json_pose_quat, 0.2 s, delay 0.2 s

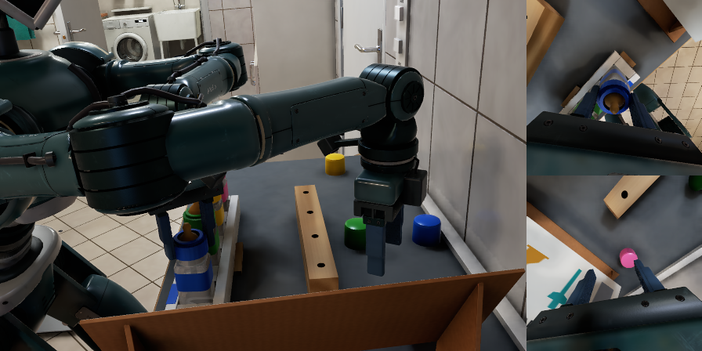R 570 -229 162, 0 0 -100, 50 87 0, 69. L 298 -146 144, 0 -1 -100, -87 -50 0, 52. Base. Camera 434 -766 509, -3 92 -39, 100 -1 -8
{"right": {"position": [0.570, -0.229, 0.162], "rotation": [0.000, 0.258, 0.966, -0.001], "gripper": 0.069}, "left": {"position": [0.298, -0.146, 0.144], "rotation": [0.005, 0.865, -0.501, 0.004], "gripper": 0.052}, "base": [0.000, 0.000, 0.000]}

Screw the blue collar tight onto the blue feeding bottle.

{"right": {"rotation": [0.000, 0.254, 0.967, -0.001]}, "left": {"position": [0.299, -0.146, 0.141], "rotation": [-0.001, 0.560, -0.828, 0.003], "gripper": 0.042}}
